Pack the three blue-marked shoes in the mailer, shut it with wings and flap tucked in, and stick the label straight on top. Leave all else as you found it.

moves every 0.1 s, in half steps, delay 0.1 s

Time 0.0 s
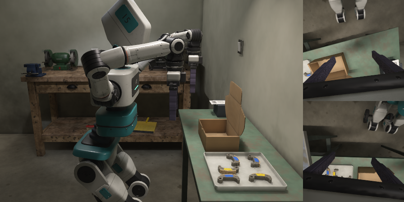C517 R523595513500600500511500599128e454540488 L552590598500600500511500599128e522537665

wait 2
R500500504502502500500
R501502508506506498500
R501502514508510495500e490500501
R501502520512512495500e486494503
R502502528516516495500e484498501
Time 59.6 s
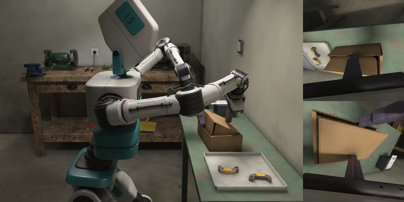C517 R589618555503586552487449585000e533568467 L560622554535588469503532595000e519542645

R500524500 L496498500
R502530500 L494492504
R504534502 L493486512
R504534502 L487480523
R504524500 L484478533
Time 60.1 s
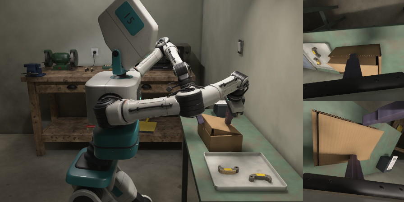C517 R588621555502586551488449585000e534569468 L558620555535588469503532595000e518541647

L485478547
L487480553e461510553
L493486545e468508540
L496492528
L499496512
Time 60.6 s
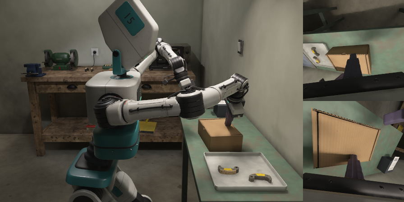C517 R589622555503586551488449585000e534570467 L554614567536588469503532595000e509543659

hold
hold
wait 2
L502502500
L504502500
hold
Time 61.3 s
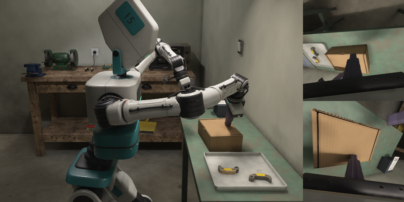C517 R589622555503586551488449585000e534570467 L554614569535588469503532595000e508543660

hold
hold
R502500500 L505502512496498500528
R502490498 L505502522492498501500
R502490498 L503502516492498501500e498540530
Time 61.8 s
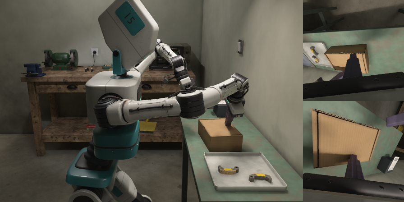C517 R589622555502586551488450585000e534570467 L555614570536588468502534594000e507544662

Le519552519
R502498500e498490502 L502500500500500500500e527552510
Le526550506
Le526552504
Le524552502
